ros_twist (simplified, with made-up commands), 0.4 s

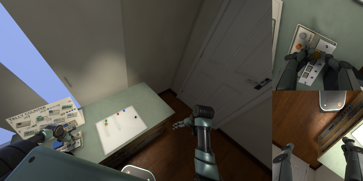R 452 -258 1014, 0 0 -100, 0 100 0, 126, tips 0 -75 146, 12 74 147, -12 74 147. L 221 568 851, 1 0 -100, -43 -90 0, 15, tips 0 16 145, 12 -15 146, -12 -17 146. Base. Head 14 46. Camera 130 21 1664, 68 16 -72, 23 -97 0

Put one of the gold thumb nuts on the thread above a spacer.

right_twist: {linear: {x: 0.000, y: 0.000, z: 0.000}, angular: {x: 0.00, y: 0.00, z: 0.00}}
right_gripper: {position: 0.126}
right_thumb: {thumb_x: 0.000, thumb_y: 0.000, thumb_z: 0.000}
right_index: {index_x: 0.000, index_y: 0.000, index_z: 0.000}
right_middle: {middle_x: 0.000, middle_y: 0.000, middle_z: 0.000}
left_twist: {linear: {x: -0.162, y: 0.155, z: -0.002}, angular: {x: -0.01, y: 0.00, z: 2.05}}
left_gripper: {position: 0.001}
left_thumb: {thumb_x: 0.000, thumb_y: 0.000, thumb_z: 0.000}
left_index: {index_x: 0.000, index_y: 0.000, index_z: 0.000}
left_middle: {middle_x: 0.000, middle_y: 0.000, middle_z: 0.000}
cmd_vel: {linear: {x: 0.000, y: 0.000}, angular: {z: 0.000}}
head: {pan: 0.00, tilt: 0.00}
